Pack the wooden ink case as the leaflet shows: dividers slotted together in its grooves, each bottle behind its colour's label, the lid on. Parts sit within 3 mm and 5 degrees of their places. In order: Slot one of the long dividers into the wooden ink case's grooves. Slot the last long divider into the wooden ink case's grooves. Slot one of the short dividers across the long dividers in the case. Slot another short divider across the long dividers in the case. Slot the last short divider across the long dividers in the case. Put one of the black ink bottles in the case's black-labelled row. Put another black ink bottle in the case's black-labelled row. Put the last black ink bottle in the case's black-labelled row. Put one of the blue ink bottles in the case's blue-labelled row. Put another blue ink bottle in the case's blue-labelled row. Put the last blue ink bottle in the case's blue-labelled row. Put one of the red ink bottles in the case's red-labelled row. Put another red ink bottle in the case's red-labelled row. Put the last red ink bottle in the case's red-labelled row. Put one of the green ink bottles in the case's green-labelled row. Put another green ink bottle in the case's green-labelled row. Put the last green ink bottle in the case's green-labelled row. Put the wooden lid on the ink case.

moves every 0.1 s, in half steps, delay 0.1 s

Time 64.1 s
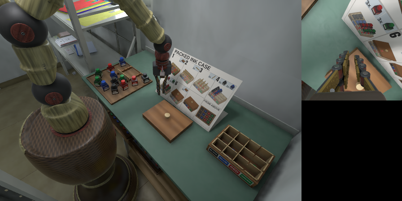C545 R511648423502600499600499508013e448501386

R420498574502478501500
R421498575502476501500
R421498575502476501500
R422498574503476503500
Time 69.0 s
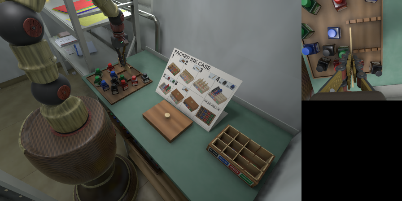C545 R458637471500600501581500558002e426497399

R568502406498522499500
R566502406498522499500
R566502406497522497500
R568500406497524497500
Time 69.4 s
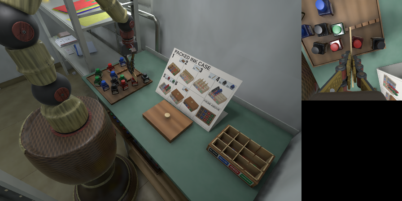C545 R473638452500600501590500544002e430495390

R568502406498524499500
R568502406498522499500
R567504405497522497500
R568502406497522497500
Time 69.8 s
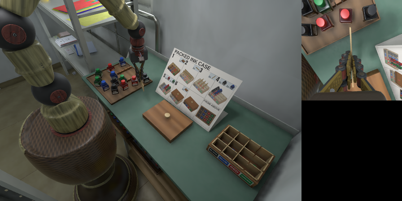C545 R488639432500600501596500529002e433494382

R568502406498524499500
R570502407498524499500
R570502407497524497500
R570502410497522497500
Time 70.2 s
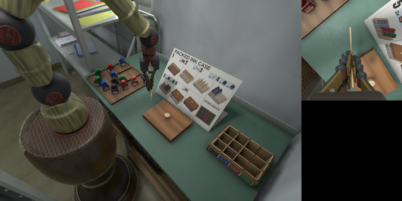C545 R503640413499600501599500512002e439495377

R572502411497522497500
R575502411498524499500
R576502412498524499500
R576502412498524499500
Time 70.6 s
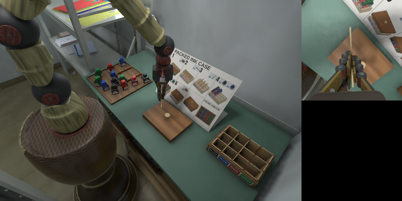C545 R519641395499600501600501495002e448497372

R578502414497524497500
R581502416497524497500
R582502417498524499500
R583502420498524499500
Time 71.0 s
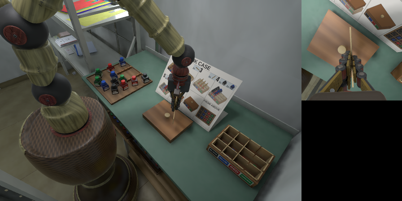C545 R536642378499600501597501477002e459501366

R584502421498524499500
R586502423497524497500
R587502424497524497500
R588502427498522499500
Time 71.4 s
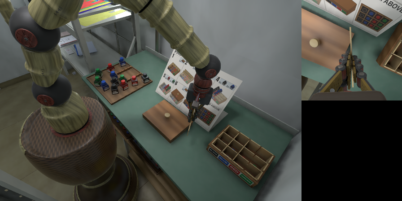C545 R554642361500600500592500460002e471508360

R588504430500522497500
R591502432500522497500
R590502434498522499500
R591500435498520499500
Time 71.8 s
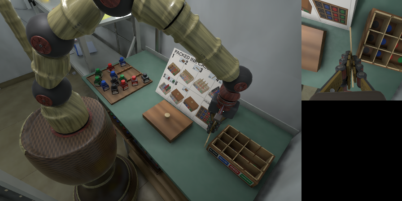C545 R574643347499600501584501446002e485518353

R593502439498520496500
R595502443498522496500
R595502443498522499500
R595502446498522499500
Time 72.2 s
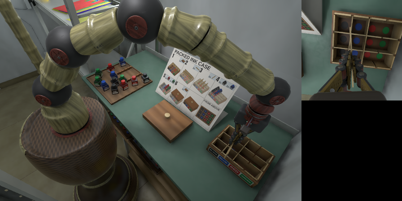C545 R595644334499600500575501434002e499533347

R589502451500520497500
R563500466500514497500
R538498482500508497500
R516494493498504496500
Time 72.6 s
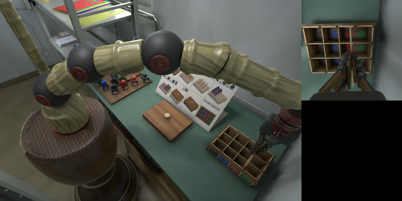C545 R610646326499600501567501426002e508549342

R505494497
R501496498498502499500
R500498500
hold
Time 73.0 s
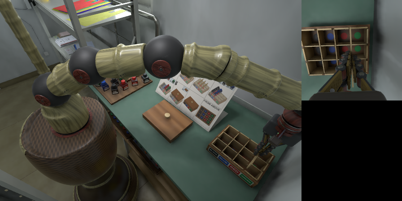C545 R611645325500600500566500425002e509550342

hold
hold
hold
R495496503
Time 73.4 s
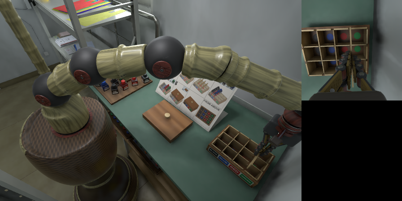C545 R611645325500600500566499425002e509550342

R493496505
R493494505
hold
hold
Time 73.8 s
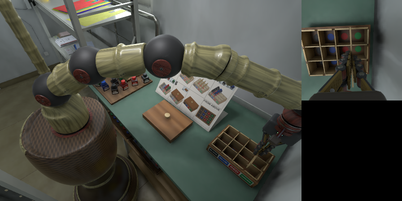C545 R611645326500600500566499425002e509549342

hold
R494508501506500492500
R493518499512500489500
R493524497508500491500
R494524498504500495500
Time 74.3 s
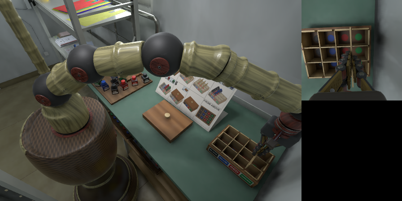C545 R610648325505600504566500425002e507547340

R494518501
R493512499
R496508499497500503500
R497512500492500507500
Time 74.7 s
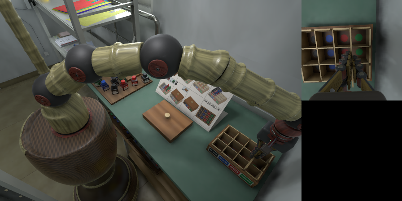C545 R610653325506600505566500425002e507549340

R499522504491500508500
R499530504494500508500
R500530503
R497528500
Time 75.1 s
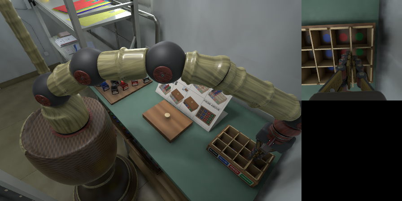C545 R610658325500600500566500425002e511556342

R494522501498500499500
R496512502
hold
hold
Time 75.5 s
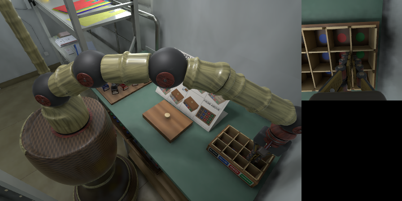C545 R610663325500600500566500425002e511558342

R496500502500500500510
R497500500500500500507
hold
hold
hold
